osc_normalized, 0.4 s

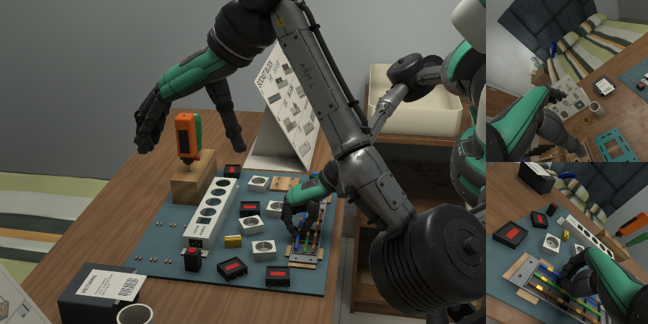R 409 -148 36, 6 0 -100, 100 1 6, 0, tips 14 40 124, 23 55 125, 6 55 125, -10 43 56, -22 42 51. L 496 299 462, 0 -1 -100, -100 0 0, 96, tips 15 12 123, 21 -106 124, 4 -106 125, -13 -107 122, -28 -104 102. Base. Camera 287 948 775, 20 -87 -45, -98 -20 -3

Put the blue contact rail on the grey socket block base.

[-0.011, 0.004, -0.014, 0.000, 0.000, 0.000, 1.00, 0.000, 0.000, 0.000, 0.000, 0.000, 0.000, 0.000, 0.000, 0.000, 0.000, 0.000, 0.000, 0.000, 0.000, 0.000, 0.000, 0.000, 0.000, 0.000, 0.000, 0.000, -1.00, 0.000, 0.000, 0.000, 0.000, 0.000, 0.000, 0.000, 0.000, 0.000, 0.000, 0.000, 0.000, 0.000, 0.000, 0.000, 0.000, 0.000, 0.000]
